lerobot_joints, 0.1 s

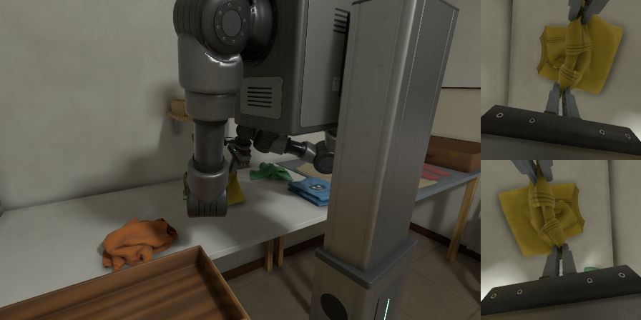R joints 17 8 -45 108 15 -94 -51, 497 -74 887, 44 5 -90, 89 -12 43, 7. L joints 12 -3 -29 104 2 -90 -72, 514 47 886, 40 -16 -90, -90 13 -42, 8. Torso joints 845. Base. Camera -321 495 1234, 77 -57 -29, -60 -80 0
{"right_j1.pos": 16.8, "right_j2.pos": 8.2, "right_j3.pos": -45.4, "right_j4.pos": 107.7, "right_j5.pos": 14.6, "right_j6.pos": -93.7, "right_j7.pos": -51.5, "right_grip.pos": 7, "left_j1.pos": 12.1, "left_j2.pos": -3.0, "left_j3.pos": -29.0, "left_j4.pos": 103.7, "left_j5.pos": 2.3, "left_j6.pos": -90.1, "left_j7.pos": -72.0, "left_grip.pos": 7, "t1.pos": 845.4, "forward.pos": 0.0, "left.pos": 0.0, "turn_left.pos": 0.0}

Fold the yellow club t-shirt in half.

{"right_j1.pos": 17.1, "right_j2.pos": 5.8, "right_j3.pos": -41.5, "right_j4.pos": 101.7, "right_j5.pos": 13.5, "right_j6.pos": -89.2, "right_j7.pos": -54.7, "right_grip.pos": 7, "left_j1.pos": 14.1, "left_j2.pos": -4.4, "left_j3.pos": -27.0, "left_j4.pos": 97.2, "left_j5.pos": 1.4, "left_j6.pos": -84.9, "left_j7.pos": -73.0, "left_grip.pos": 7, "t1.pos": 845.4, "forward.pos": 0.0, "left.pos": 0.0, "turn_left.pos": 0.0}
